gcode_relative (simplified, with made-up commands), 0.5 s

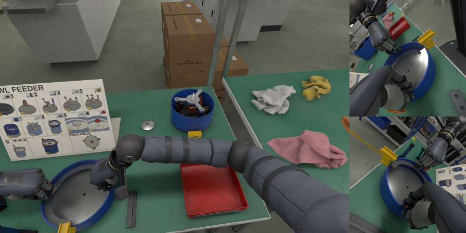R 341 183 884, -1 0 -100, 0 100 0, 0, tips 15 41 124, 24 53 125, 7 52 125, -10 43 56, -22 42 51. L 330 393 884, 0 0 -100, -11 99 0, 0, tips 16 -41 124, 24 -53 126, 7 -52 125, -10 -43 56, -22 -42 51. Base. Head -6 48. Camera 130 -8 1438, 66 -8 -74, -11 -99 0

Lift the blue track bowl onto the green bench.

T1 G91 G1 X0.0 Y0.0 Z0.0 A0.0 B0.0 C0.0 S9.2
T1 M100 (thumb) -3.0 -43.0 18.6
T1 M100 (index) 5.3 27.3 8.5
T1 M100 (middle) 2.0 24.1 8.9
T1 M100 (ring) 0.1 -1.3 1.2
T1 M100 (little) -0.4 -1.0 1.0
T2 G91 G1 X0.0 Y0.0 Z0.0 A0.0 B0.0 C0.0 S9.2
T2 M100 (thumb) -4.0 42.6 18.5
T2 M100 (index) 5.3 -26.5 8.6
T2 M100 (middle) 2.3 -23.4 8.9
T2 M100 (ring) 0.1 1.3 1.2
